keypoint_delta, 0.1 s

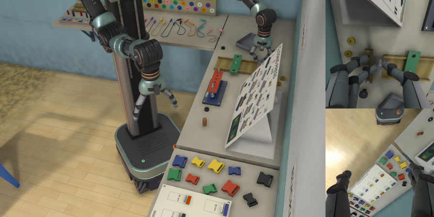R -86 780 840, 0 100 0, 90 0 44, 126, tips 0 -75 146, 12 74 147, -12 74 147. L 421 992 1391, 1 100 0, -95 0 33, 18, tips 0 13 145, 12 -32 147, -12 -11 147. Base. Camera 1102, -5 68 73, 100 8 0

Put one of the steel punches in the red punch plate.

R500500500i500500500m500500500 L449473497512500494484501504t500495498i500500500m500508497
